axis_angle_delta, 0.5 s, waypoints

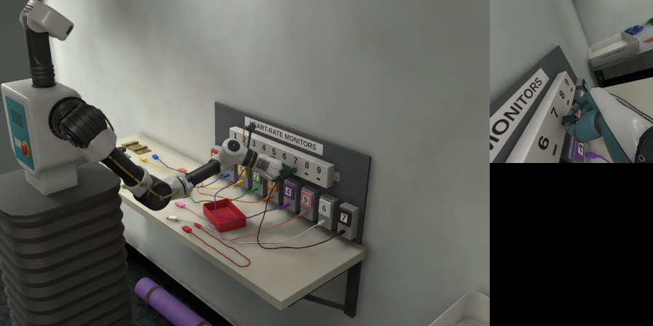R 669 -345 1063, 89 -8 -45, -11 -99 -3, 3, tips 12 36 124, 15 63 126, 7 45 63, -10 43 56, -22 41 51. Base. Camera -581 -1472 1829, 62 67 -41, 74 -67 1

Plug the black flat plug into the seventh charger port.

position: 0.7 0.2 -0.3; rotation: -0.11 -0.90 0.41 0.3; gripper: 0.0; thumb: 0.7 3.1 -1.5; index: 0.7 -3.3 -1.6; middle: 0.0 0.0 0.0; ring: 0.0 0.0 0.0; little: 0.0 0.0 0.0
base: 0.0 0.0 0.0
